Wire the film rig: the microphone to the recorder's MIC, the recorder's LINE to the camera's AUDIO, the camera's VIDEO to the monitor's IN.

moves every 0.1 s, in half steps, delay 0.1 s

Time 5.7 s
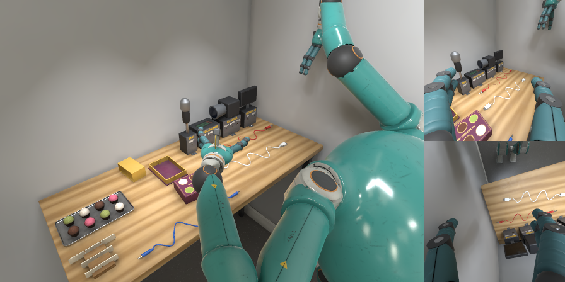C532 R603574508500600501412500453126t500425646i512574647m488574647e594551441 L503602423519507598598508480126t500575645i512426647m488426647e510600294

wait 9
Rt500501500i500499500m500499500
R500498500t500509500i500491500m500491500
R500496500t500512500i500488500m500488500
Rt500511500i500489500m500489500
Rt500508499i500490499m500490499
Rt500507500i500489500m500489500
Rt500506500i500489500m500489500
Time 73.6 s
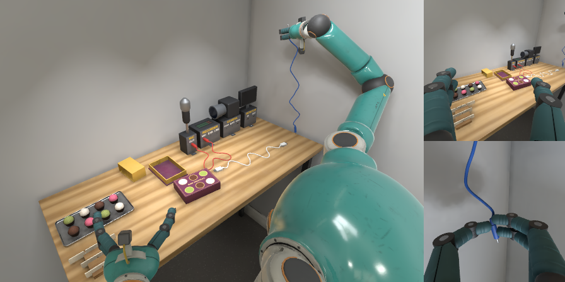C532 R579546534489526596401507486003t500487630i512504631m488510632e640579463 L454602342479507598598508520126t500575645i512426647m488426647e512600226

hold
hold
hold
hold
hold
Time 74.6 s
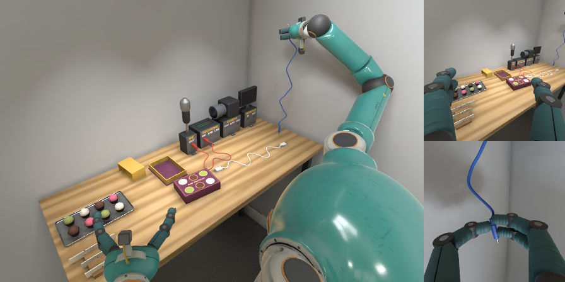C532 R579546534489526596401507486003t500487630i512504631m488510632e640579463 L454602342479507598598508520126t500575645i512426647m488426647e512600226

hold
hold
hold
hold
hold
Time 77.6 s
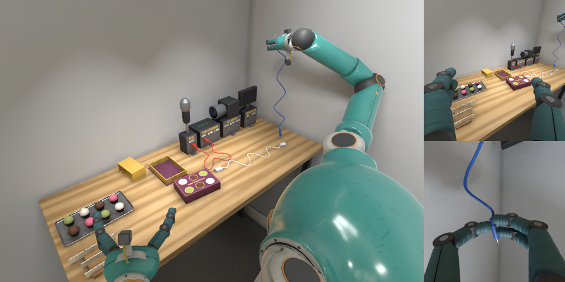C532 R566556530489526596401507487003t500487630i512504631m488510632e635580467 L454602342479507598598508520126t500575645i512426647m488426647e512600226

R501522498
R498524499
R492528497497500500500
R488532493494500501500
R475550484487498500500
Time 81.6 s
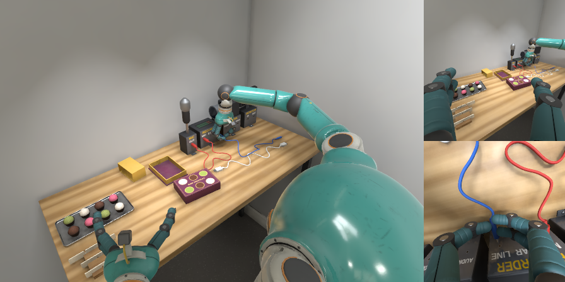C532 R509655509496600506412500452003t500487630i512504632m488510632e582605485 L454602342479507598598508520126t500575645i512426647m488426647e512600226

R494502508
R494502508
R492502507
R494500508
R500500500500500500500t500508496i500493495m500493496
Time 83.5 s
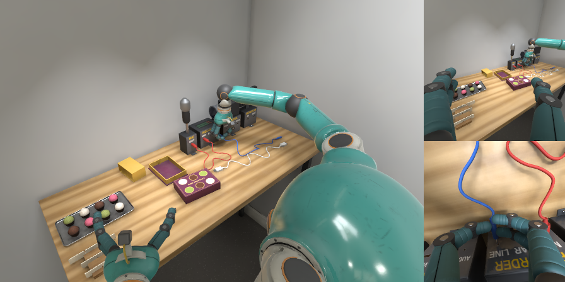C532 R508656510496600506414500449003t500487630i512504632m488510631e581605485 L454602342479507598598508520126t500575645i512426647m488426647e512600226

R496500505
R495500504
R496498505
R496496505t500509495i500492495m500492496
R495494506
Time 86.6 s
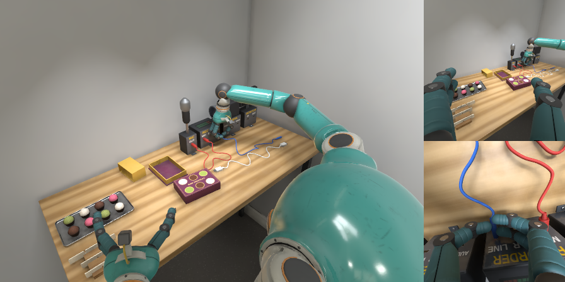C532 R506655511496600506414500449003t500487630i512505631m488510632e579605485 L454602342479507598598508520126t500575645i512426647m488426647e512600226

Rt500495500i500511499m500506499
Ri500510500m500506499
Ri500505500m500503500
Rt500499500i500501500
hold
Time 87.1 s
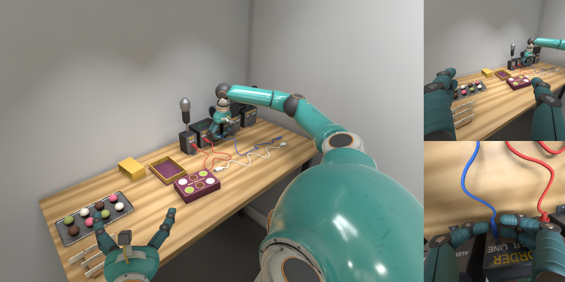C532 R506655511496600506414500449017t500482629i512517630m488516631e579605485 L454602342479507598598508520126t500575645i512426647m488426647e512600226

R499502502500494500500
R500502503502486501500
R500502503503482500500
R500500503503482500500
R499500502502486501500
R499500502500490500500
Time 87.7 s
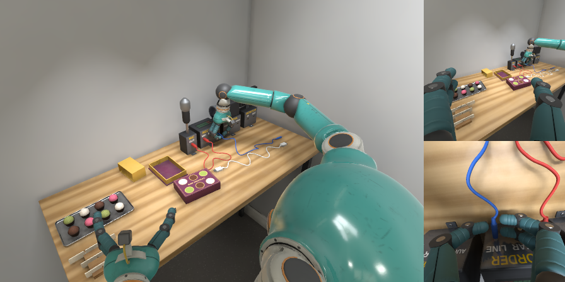C532 R506655512495600507421500439016t500482630i512516630m488516631e580606485 L454602342479507598598508520126t500575645i512426647m488426647e512600226

hold
hold
Rt500504500i500497500m500496500
Rt500506500i500495500m500495500
Rm500495500
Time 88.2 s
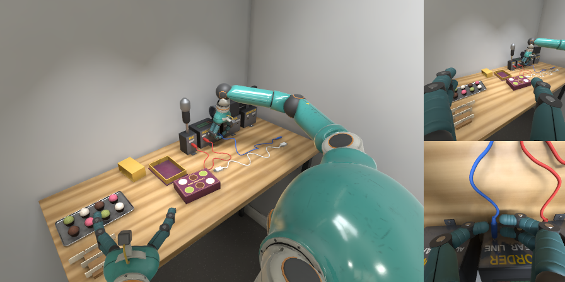C532 R506655512495600507424500435014t500484630i512515630m488515631e579606485 L454602342479507598598508520126t500575645i512426647m488426647e512600226

Rt500504500i500495500m500495500
Rt500503500i500495500m500495500
Rt500498500i500495500m500497500
Ri500495499m500500499
Ri500494499
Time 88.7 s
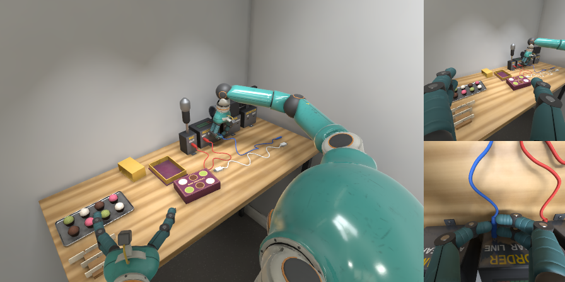C532 R506655512495600507424500435006t500487630i512509631m488510632e579606485 L454602342479507598598508520126t500575645i512426647m488426647e512600226

Ri500494499
hold
Rt500503499i500498499m500499500
Rt500508496i500495496m500495498
Rt500512493i500492494m500492496
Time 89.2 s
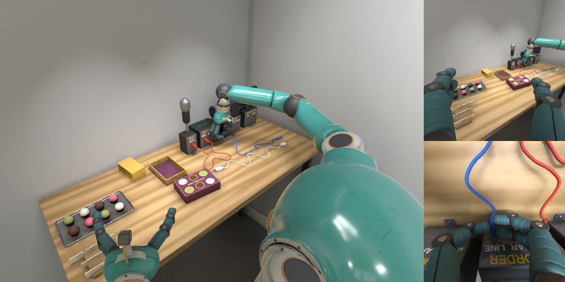C532 R506655512495600507424500435006t500485630i512506632m488510630e579606485 L454602342479507598598508520126t500575645i512426647m488426647e512600226

Rt500513492i500490493m500491495
Rt500512493
hold
hold
Rt500516490i500486491m500488493
Rt500518487i500484489m500485491
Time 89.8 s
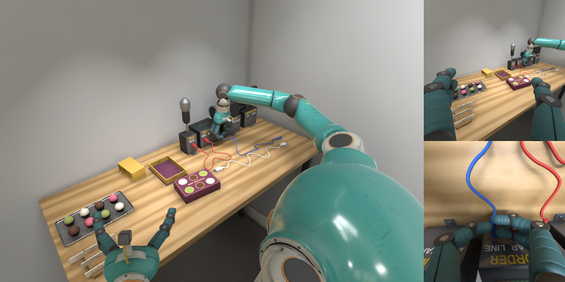C532 R506655512495600507424500435002t500488629i512506631m488509630e579606485 L454602342479507598598508520126t500575645i512426647m488426647e512600226

R499498502t500519487i500483489
R499496502t500519486
R498496503m500484490
R494498508
R492498511
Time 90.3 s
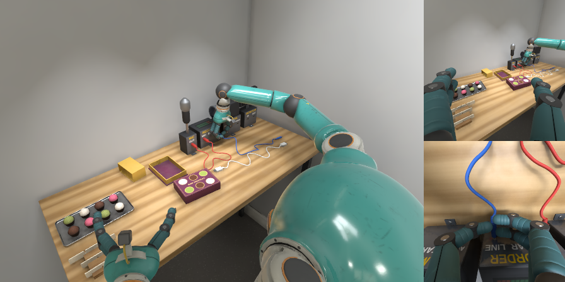C532 R506655512495600507424500435002t500488629i512506631m488509631e579606485 L454602342479507598598508520126t500575645i512426647m488426647e512600226

R489498514
R488500516
R487500518
R487500518
R486500519
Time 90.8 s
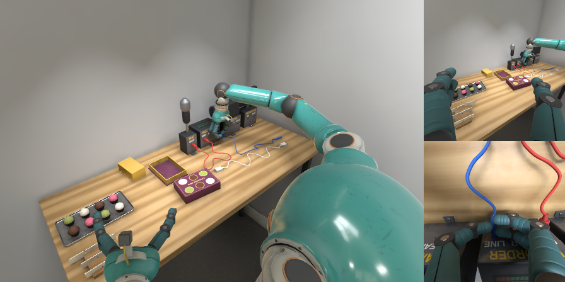C532 R505655513495600506424500435002t500488630i512506631m488509631e577606484 L454602342479507598598508520126t500575645i512426647m488426647e512600226

R483500522
R482500527
R498504503502500501500
R498502503
hold
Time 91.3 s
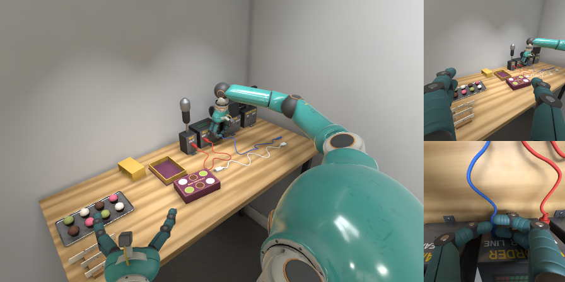C532 R505655513495600507424501435002t500488630i512506631m488509631e576606484 L454602342479507598598508521126t500575645i512426647m488426647e512600226

hold
hold
hold
R498500503502500504500
R499500502
hold
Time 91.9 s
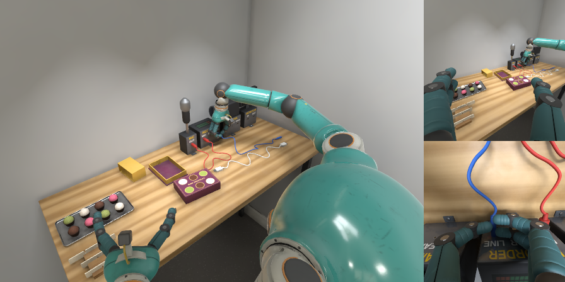C532 R505655513495600507424500436002t500488630i512506631m488509631e577606484 L454602342479507598598508520126t500575645i512426647m488426647e512600226

R499500502
hold
hold
R500500500
R501500498
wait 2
R499500502i500482489
R498500503t500514490i500489492m500489492
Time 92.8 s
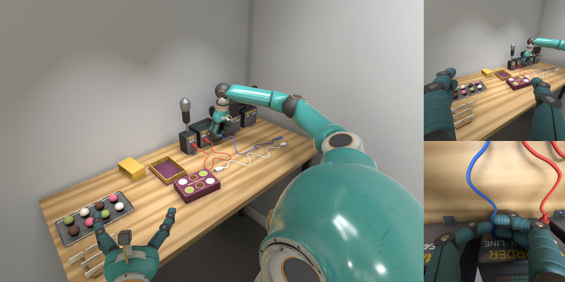C532 R505655513494600507423500436002t500488630i512506631m488509631e578606485 L454602342479507598598508521126t500575645i512426647m488426647e512600226

Rt500503496i500501497m500500497
Rt500495499i500510499m500507499
R499498502t500493500i500511500m500509500
R501496498t500496501i500508501m500506501
R502486497t500495501i500506501m500505501
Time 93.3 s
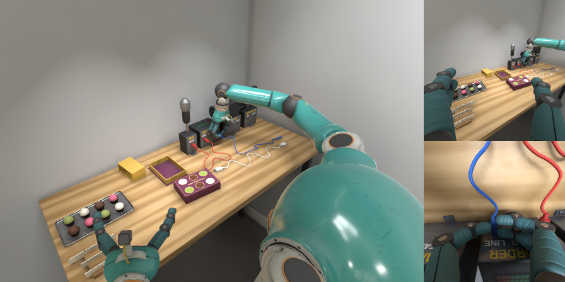C532 R505655514494600507424500436010t500485628i512512630m488513630e578606484 L454602342479507598598508520126t500575645i512426647m488426647e512600226

R508474493t500498500i500502500
R522458474m500501500
R542448454503500502500
R557456451514506511500
R568474456526512519500
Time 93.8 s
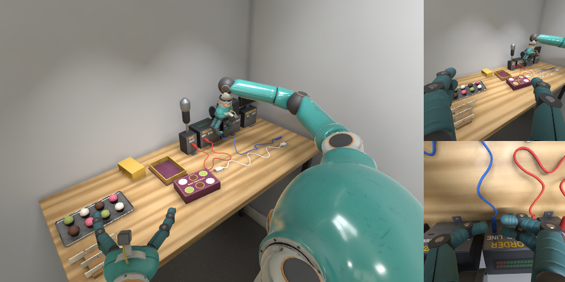C532 R511644507492599510423500436019t500481629i512517630m488517631e590601485 L454602342479507598598508520126t500575645i512426647m488426647e512600226

R573486470532520527500
R574492485534530531500
R572494497527540530500
R569494505514546528500
R570494510502552524500
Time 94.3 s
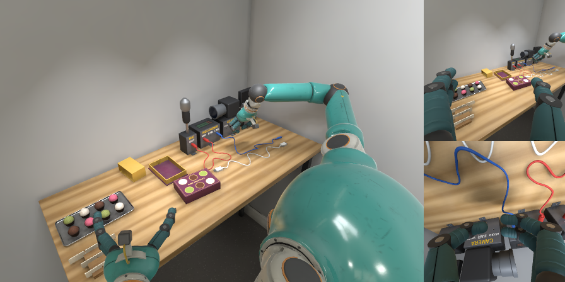C532 R529641503476588541410496456019t500481629i512517630m488517631e617593480 L454602342479507598598508520126t500575645i512426647m488426647e512600226

R572494514494556521500
R580492517496552519500
R588492519498544519500
R578492516500532513500e557458445
R553494510501516508500
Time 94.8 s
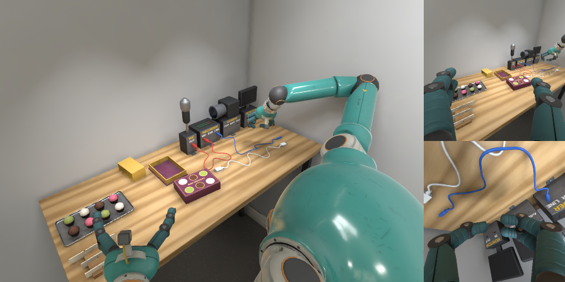C532 R550639508480583552403477501019t500481629i512517630m488517631e635580468 L454602343479507598598508520126t500575645i512426647m488426647e512600226

R526498505502506504500
hold
R502502501
hold
R500500500
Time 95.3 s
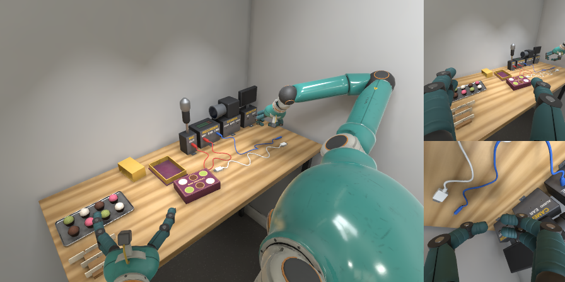C532 R557638509481582554404473508019t500481629i512517630m488517631e640577462 L454602342479507598598508520126t500575645i512426647m488426647e512600226

hold
B502501500
B510506499
B523514498
B534521498
B537523498
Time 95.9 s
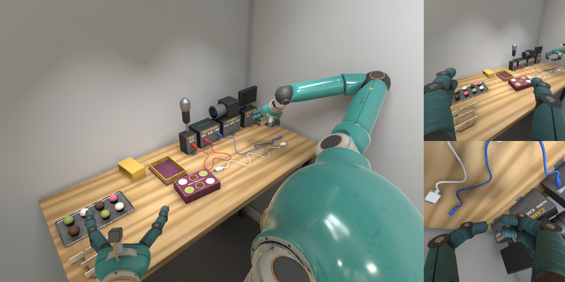C532 R551638510481582554404472508019t500481629i512517630m488517631e635577462 L447601344479507598598508520126t500575645i512426647m488426647e506600227

B532519498
B519510499
hold
hold
hold
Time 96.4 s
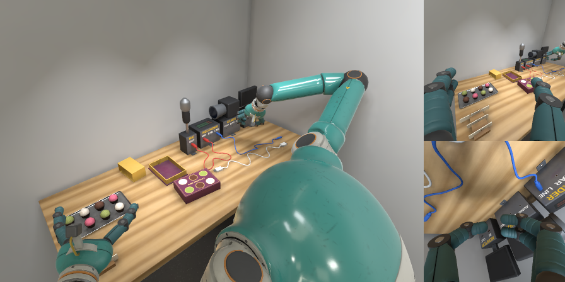C532 R538639512482582554404473509019t500481629i512517630m488517631e620577465 L433602347480507598598508520126t500575645i512426647m488426647e490600230

hold
hold
hold
hold
hold
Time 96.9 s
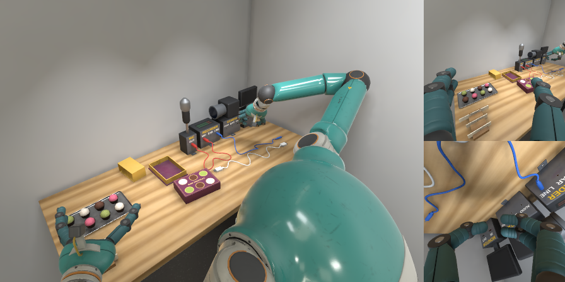C532 R538638512482582554404473509019t500481629i512517630m488517631e621577464 L434602346480507598598508520126t500575645i512426647m488426647e491600230

hold
R515502504497504500500
R534504508494508501500
R559504515491520506500
R578506519487534508500
R583508520487546510500
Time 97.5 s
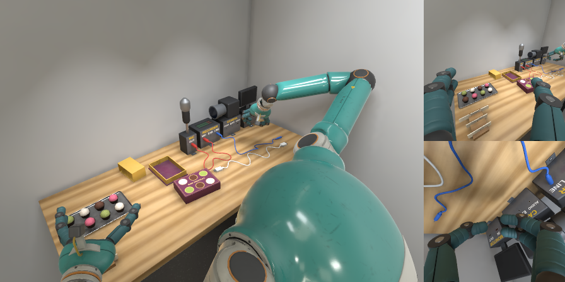C532 R545639514485584552406472517019t500481629i512517630m488517631e623574460 L434602346480507598598508520126t500575645i512426647m488426647e491600230

R575508517488552513500
R570508517485554514500
R565508517479552512500
R562514517468548506500
R557522518459540501500
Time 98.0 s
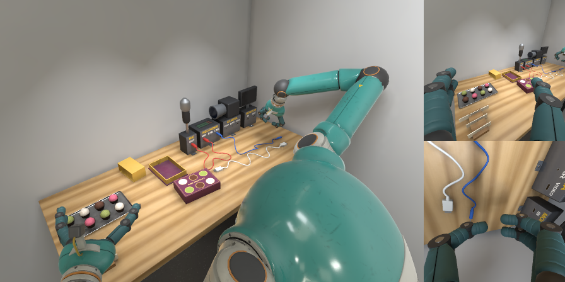C532 R566642518498590543428469562019t500481629i512517630m488517631e627570453 L434602346480507598598508520126t500575645i512426647m488426647e491600230

R547538518454532498500
R538550513454526495500
R524560508469516494500
R512562504488508496500
R506546502
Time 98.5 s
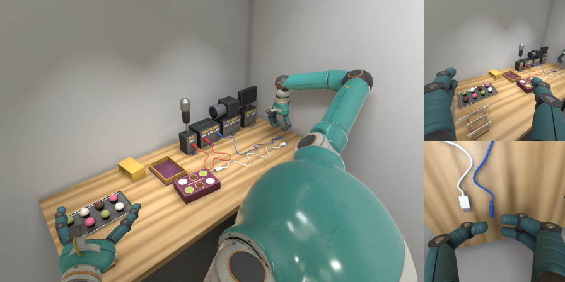C532 R578653521507600505449499586019t500481629i512517630m488517631e621576463 L434602346480507598598508520126t500575645i512426647m488426647e491600230

R502526501
R500512500
hold
hold
hold
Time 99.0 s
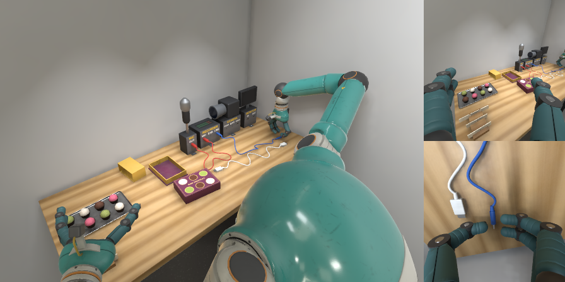C532 R578660521508600505451500587019t500481629i512517630m488517631e620578465 L434602346480507598598508520126t500575645i512426647m488426647e491600230

R498500499
R495504496499498502500
R494506495
R495508494500498500500
R495510494500496500500
R496510495
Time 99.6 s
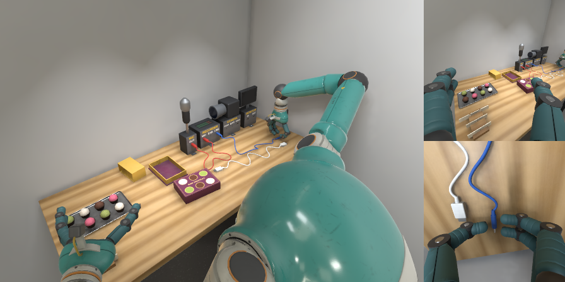C532 R577661520507600504449500586019t500481629i512517630m488517631e620578465 L434602346480507598598508520126t500575645i512426647m488426647e491600230

R497510498
R498510499
R498512499
R500512500
R500510500
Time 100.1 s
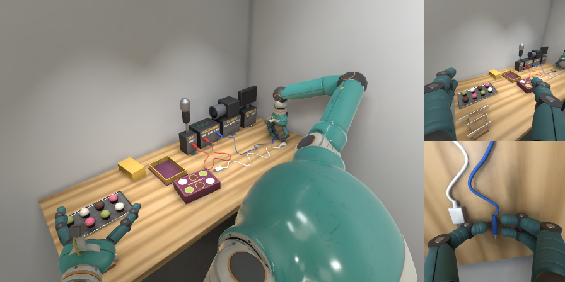C532 R577664520507600504448500586019t500481629i512517630m488517631e619578466 L434602346480507598598508520126t500575645i512426647m488426647e491600230

R500510500
R500512500
R500512500
R500500500t500500501i500501501
Ri500501502
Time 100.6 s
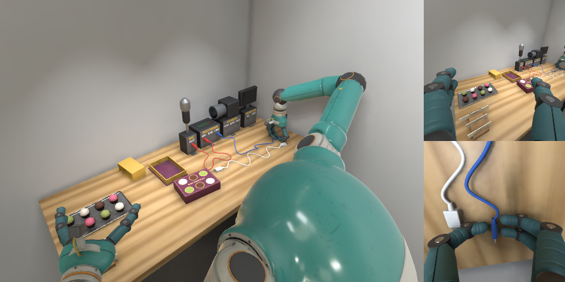C532 R577666520507600504448500586018t500481628i512517629m488517631e619579467 L434602346480507598598508520126t500575645i512426647m488426647e491600230

R502500501
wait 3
Rt500503500i500499501m500498500
Rt500505500i500496501m500495500
hold
Rt500504500i500495500m500495500
R501502498t500503500i500495500m500495500
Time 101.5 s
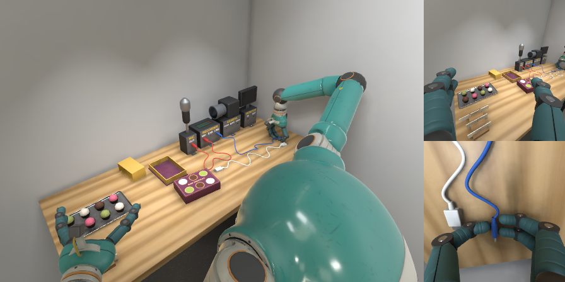C532 R577666520507600504448500586012t500485630i512514630m488514631e619579467 L434602346480507598598508520126t500575645i512426647m488426647e491600230

Rt500503500i500495500m500495500
Rt500499500i500496501m500498500
Ri500495501m500501500
Ri500495500
Ri500495500
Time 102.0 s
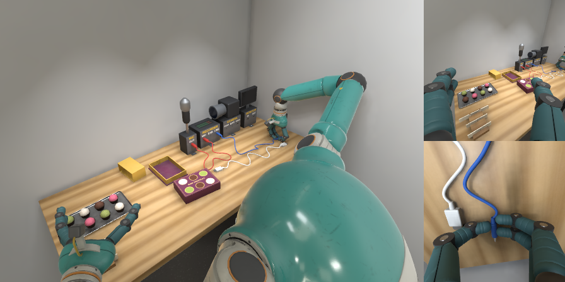C532 R577666520507600504448500586006t500486630i512509631m488511631e619579467 L434602346480507598598508520126t500575645i512426647m488426647e491600230

Ri500495500
Ri500495500
Rt500502499i500499499m500499499
Rt500504498i500499498m500497498
Rt500507497i500497498m500495498
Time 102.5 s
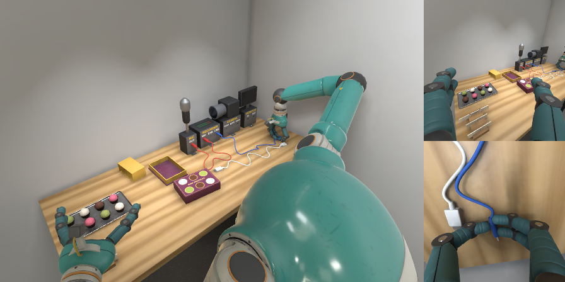C532 R577666520507600504448500586006t500485630i512505631m488512631e619579467 L434602346480507598598508520126t500575645i512426647m488426647e491600230

Rt500507497i500496498m500495498
hold
R500498500
R500496500m500495498
R499490502
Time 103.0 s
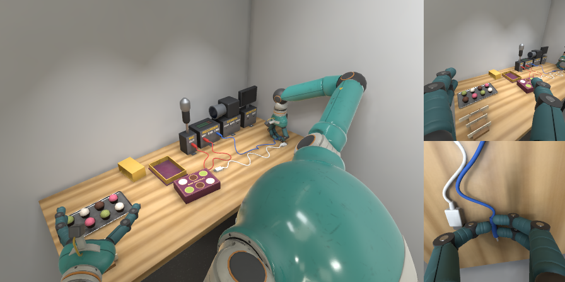C532 R577666520507600504448500586004t500487629i512506630m488511631e619579466 L434602346480507598598508520126t500575645i512426647m488426647e491600230

R499486502
R500482500
R500478500
R500478500
R500480500
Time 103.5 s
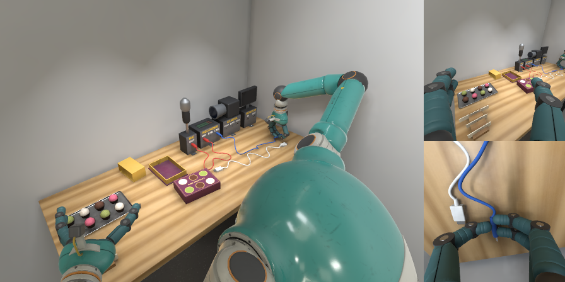C532 R577662520507600504448500586004t500487629i512506631m488511631e620578465 L434602346480507598598508520126t500575645i512426647m488426647e491600230

R500488500
hold
hold
R500492500
R500480500t500509495i500492496m500493496
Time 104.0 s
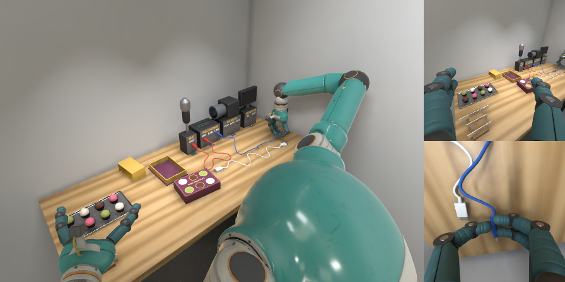C532 R577659520507600504448500586004t500487629i512506631m488511631e620577465 L434602346480507598598508520126t500575645i512426647m488426647e491600230

R500454500500498500500t500511493i500490494m500490494
R500432500504496501500t500511493
R497422498519490502500t500511493
R492420494536484502500
R481426488544478501500
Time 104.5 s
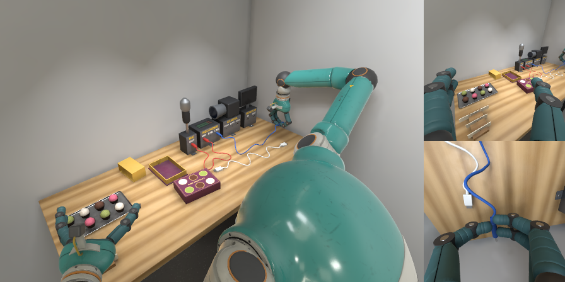C532 R576643520506599515444491582002t500488629i512506631m488510631e623573460 L434602346480507598598508520126t500575645i512426647m488426647e491600230

R469440484546470499500i500490494e531476443
R454458481538462496500
R443474479532456491500
R438490479522450487500
R440498480516446482500
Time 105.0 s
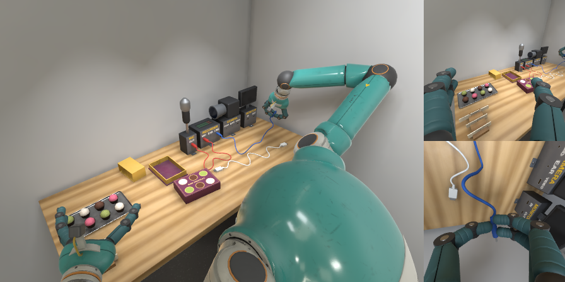C532 R565631516497587550419469550002t500488629i512506631m488510631e629567448 L434602346480507598598508520126t500575645i512426647m488426647e491600230

R442500481508446479500
R443500482505444476500
R445502483501444476500
R442502484495446476500
R440502487491448476500
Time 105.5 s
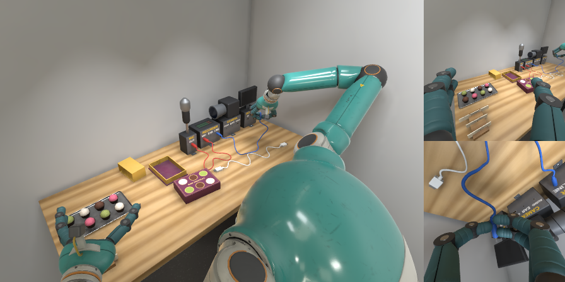C532 R549631511488586550401486500002t500488629i512506631m488510631e626569454 L434602346480507598598508520126t500575645i512426647m488426647e491600230

R438508489487448478500
R436520495481452478500
R435532503476456479500
R441550518469464482500
R453564529465474483500
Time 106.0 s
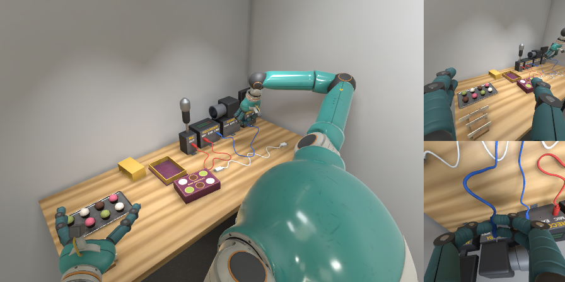C532 R531638510489596524411502455002t500488629i512506631m488510631e609586476 L434602346480507598598508520126t500575645i512426647m488426647e491600230

R461572535470484487500
R468572536480490490500e435554536
R478554526489496494500
R486530515
R495514506
